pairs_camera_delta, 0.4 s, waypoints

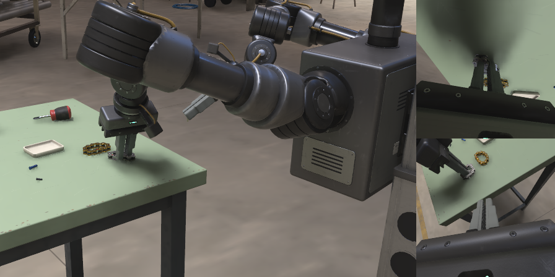R -42 -59 1320, -78 62 -3, -32 -35 88, 4. L -182 30 1237, -19 73 65, -88 16 -44, 8. Camera 503, 4 -93 -37

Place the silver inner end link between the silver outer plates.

R: position x=+0 y=+0 z=+0 grip=-1 | L: position x=+11 y=-6 z=+17 rotation rx=-1.6 ry=+36.9 rz=+14.4 grip=-3
